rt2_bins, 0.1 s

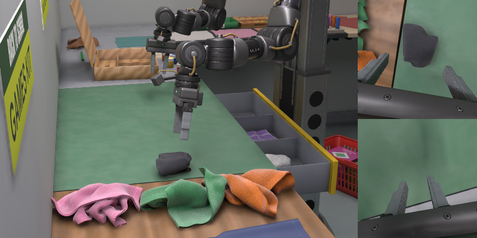R 377 -242 882, 14 -3 -99, 97 -21 14, 36. L 572 455 902, 21 16 -96, -21 -96 -21, 100. Base. Camera 1090 1719 1437, -35 -87 -34, -92 38 -1

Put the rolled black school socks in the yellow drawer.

0 128 128 128 128 128 128 171 128 128 128 128 128 128 24 128 128 128
